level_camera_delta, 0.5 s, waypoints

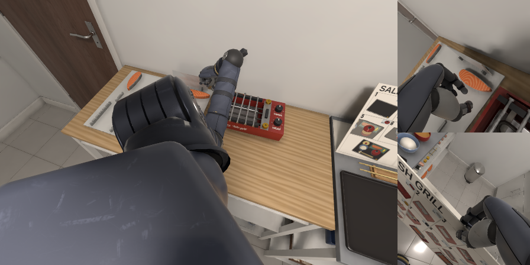R 462 312 -318, -19 98 8, 89 21 -40, 0, tips 15 39 125, 20 54 125, 4 50 126, -12 46 121, -27 50 109. L 54 572 646, 0 100 1, 73 1 -69, 6, tips 15 -32 124, 16 -62 125, 7 -44 74, -10 -40 66, -21 -39 59. Base. Head 73 56. Camera 696, 0 83 56, 100 0 0

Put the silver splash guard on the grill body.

R500499500t498517494i500489495m500496498r501497498l500500500 L450481562506564500501t500500500i500501500m500500500r500500500l500500500 B500500500 E500500
